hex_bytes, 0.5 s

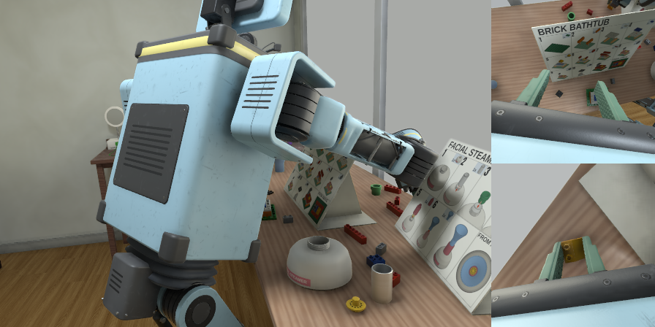R 528 445 1098, 33 92 -19, -50 0 -87, 30. L 113 75 1390, 49 86 -14, -27 0 -96, 71. Base. Camera 478, -2 24 97, 100 7 0

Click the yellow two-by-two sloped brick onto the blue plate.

8598024949657F8484FFF80080080080080080059E800800800
